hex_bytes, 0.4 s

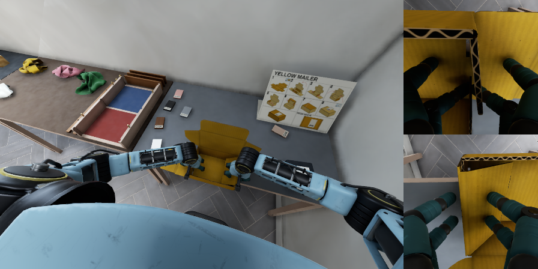R 163 676 219, 4 99 10, -96 1 28, 38, tips 18 -26 131, 19 28 131, -19 28 131, -19 -26 131. L -40 728 290, 5 98 19, -96 0 26, 82, tips 17 49 132, 19 -49 131, -19 -7 125, -19 7 125. Base. Camera 1548, 0 84 55, 100 0 0

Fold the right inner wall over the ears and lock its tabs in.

86080E8E07F75587DCAAA8008008008007F280A8007EA7FE800800800800800800800800800470800800800800800800800800800800800800800800800
